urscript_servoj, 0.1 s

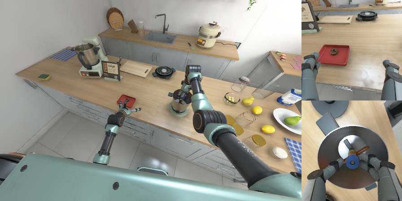R joints 52 -7 46 -5 -98 -133, 658 -165 170, 0 0 -100, -74 67 0, 38, tips 0 -28 146, 12 27 147, -12 27 146. L joints -10 2 104 8 -36 76, 563 233 106, 85 -7 -53, -14 -98 -10, 126, tips 0 84 140, 12 -83 141, -12 -83 141. Torso joints 929. Base. Head 8 52. Camera 129 11 763, 61 9 -79, 14 -99 0
servoj([0.9122, -0.1305, 0.8070, -0.0851, -1.7188, -2.3179]) # right
rq_move(178) # right
set_thumb([0.000, -0.028, 0.146]) # right
set_index([0.012, 0.027, 0.147]) # right
set_middle([-0.012, 0.027, 0.146]) # right
servoj([-0.1716, 0.0407, 1.8178, 0.1413, -0.6342, 1.3347]) # left
rq_move(0) # left
set_thumb([0.000, 0.084, 0.140]) # left
set_index([0.012, -0.083, 0.141]) # left
set_middle([-0.012, -0.083, 0.141]) # left
set_torso([0.929])
set_base([0.000, 0.000, 0.0000])
set_head([0.1400, 0.9069])

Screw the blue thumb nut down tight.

servoj([0.9173, -0.1305, 0.7968, -0.0846, -1.7149, -2.3257]) # right
rq_move(196) # right
set_thumb([0.000, -0.022, 0.146]) # right
set_index([0.012, 0.022, 0.147]) # right
set_middle([-0.012, 0.023, 0.147]) # right
set_base([0.000, 0.000, -0.0001])
